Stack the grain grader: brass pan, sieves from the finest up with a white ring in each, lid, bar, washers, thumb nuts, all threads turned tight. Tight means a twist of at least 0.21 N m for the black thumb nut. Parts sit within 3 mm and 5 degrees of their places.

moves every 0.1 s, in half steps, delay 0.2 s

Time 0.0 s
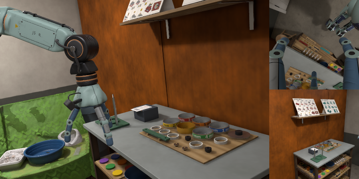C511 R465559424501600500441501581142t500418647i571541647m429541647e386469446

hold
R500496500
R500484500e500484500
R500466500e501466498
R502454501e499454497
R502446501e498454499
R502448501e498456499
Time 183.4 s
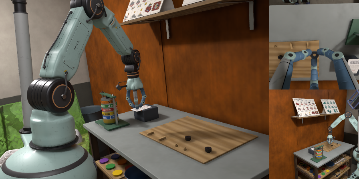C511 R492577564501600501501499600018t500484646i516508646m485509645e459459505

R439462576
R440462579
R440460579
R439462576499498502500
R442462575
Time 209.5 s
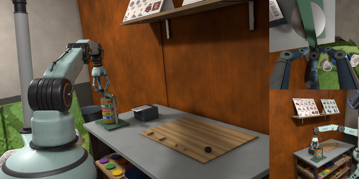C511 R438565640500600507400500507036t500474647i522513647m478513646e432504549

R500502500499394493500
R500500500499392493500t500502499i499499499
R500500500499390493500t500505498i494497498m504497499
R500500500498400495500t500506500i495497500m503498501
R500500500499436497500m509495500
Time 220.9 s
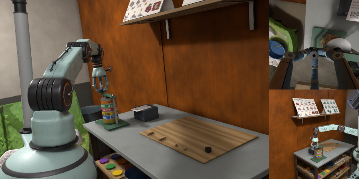C511 R437566640501600507514507401021t500481647i517510646m486511646e432502548

R501498503499450497500t500495500i504502500m496502500
R500500500500424496500t500494500i505502500m494502500
R501500498498406495500t500496500i504502500m495501500
R500500500498396495500i501500500
R499500502499394493500m498499500
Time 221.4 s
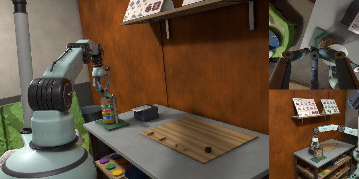C511 R437565640500600507547506412031t500476647i521512647m482513646e432503549

R500500500501394494500
R500500500500394496500
R500500500498396495500
R500500500499396493500
R500500500499394493500
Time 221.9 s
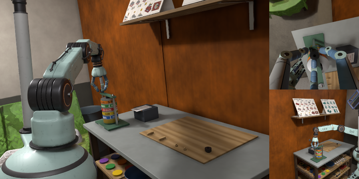C511 R437565640500600507600501491035t500474647i522513647m478512646e432503549

R500500500499394493500
R500502500498396495500
R500500500498394495500
R500500500498392495500
R500500500499394493500
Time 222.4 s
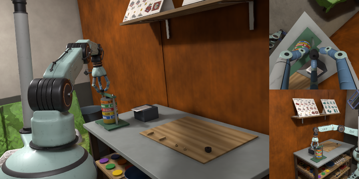C511 R437565640500600507563494578035t500474647i522512647m478512646e432504549

R501500498499394493500
R500498500498394495500
R500500500498394495500
R500502500501394494500
R500500500501396494500
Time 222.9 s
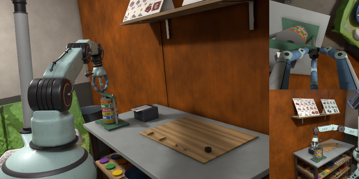C511 R437565640500600507469494595035t500474647i522512647m478512646e432504549

R500500500499394493500
R500500500499392493500
R500500500499392493500
R500500500498394495500
R500500500498394495500t500501500
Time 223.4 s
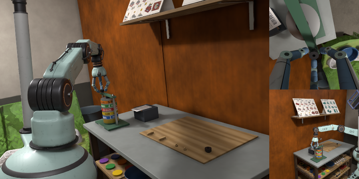C511 R437565640500600507403498526035t500474647i522512647m478512646e432503549

R500500500499394493500t500504498i495497498m504498498
R500500500499400493500t500505500i496498500m503498500
R500502500500440496500t500504500i498499500m502499500
R500504500500484500500t500505498i493496497m506497498
R500500500501520503500t500503501i497498501m502499501
